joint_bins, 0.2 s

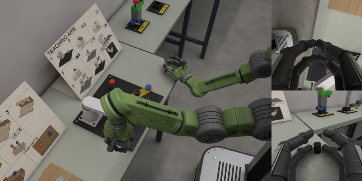R joints -14 -14 37 34 57 66 17, 562 -284 32, 76 -64 -12, -64 -77 0, 17, tips 18 -13 148, 18 20 149, -18 19 147, -18 -18 148. L joints 17 32 34 51 70 -160 -126, 606 357 240, 0 1 -100, 100 1 0, 0, tips 19 5 146, 18 -8 146, -18 -5 146, -18 8 146. Torso joints 835. Base. Camera 417 774 1155, 18 -58 -80, -95 -30 0

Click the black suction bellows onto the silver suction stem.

128 128 128 128 128 128 128 3 128 129 128 128 122 126 128 127 128 128 130 127 128 128 128 128 128 128 128 0 128 128 128 128 128 128 128 128 128 128 129 128 128 128 128 128
